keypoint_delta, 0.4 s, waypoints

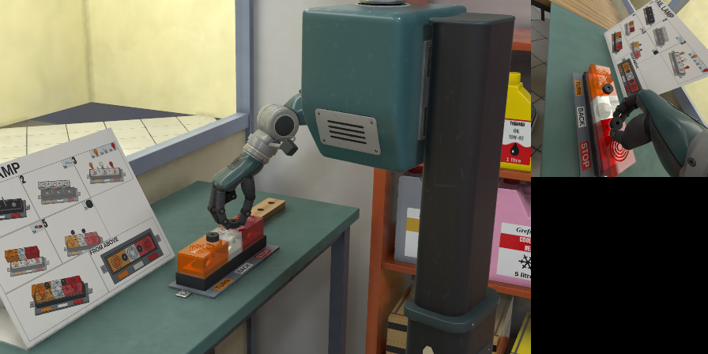R -65 549 1422, 1 100 0, -93 1 -38, 17, tips 15 31 124, 24 64 125, 6 63 125, -10 42 56, -22 42 51. Base. Camera 636, 0 30 95, 100 0 0

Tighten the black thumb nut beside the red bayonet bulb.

R500501499489499482514499518t501520493i498490497m500488495r500502499l500500500 B500500500
